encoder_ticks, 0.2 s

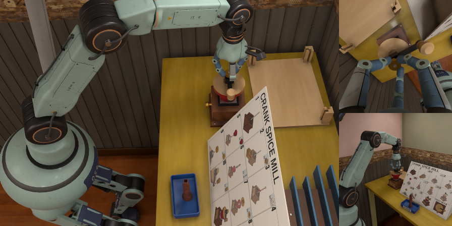R joints -25 24 73 -5 74 171, 495 228 1005, -1 0 -100, -82 -58 1, 20, tips 0 -19 146, 15 3 144, -8 19 145. Torso joints 184. Base. Camera 484 -588 1925, -14 57 -81, 99 12 -8
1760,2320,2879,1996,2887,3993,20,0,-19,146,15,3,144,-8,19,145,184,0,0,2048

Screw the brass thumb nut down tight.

1758,2319,2878,1996,2891,4000,7,0,-16,145,13,3,143,-7,13,143,184,0,0,2048
